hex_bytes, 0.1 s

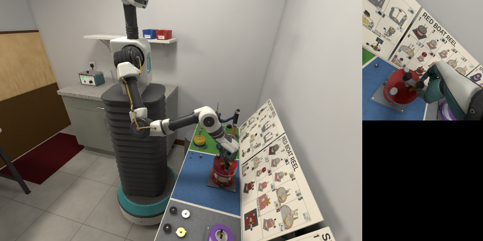R 222 540 586, 0 100 0, 95 0 -30, 9, tips 14 30 123, 16 64 125, 7 44 68, -9 40 60, -21 39 55. Base. Camera 712, 1 51 86, 100 -2 0

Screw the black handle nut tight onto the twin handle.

8008008007FF7FCA70FFF8008008008008008008008017ED7FA8057EC7FF8077F3800800800
